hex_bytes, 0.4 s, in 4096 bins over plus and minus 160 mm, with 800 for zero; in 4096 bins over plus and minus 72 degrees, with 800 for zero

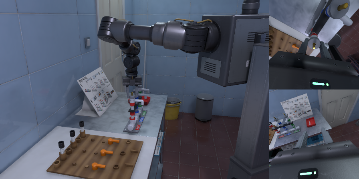R 472 388 1532, -86 35 37, 39 0 92, 48. L -18 459 1207, 0 100 0, 100 0 9, 39. Camera 682, 0 33 94, 100 1 0

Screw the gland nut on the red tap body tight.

80080080080080080090C8018038047FA7FDD71BC1
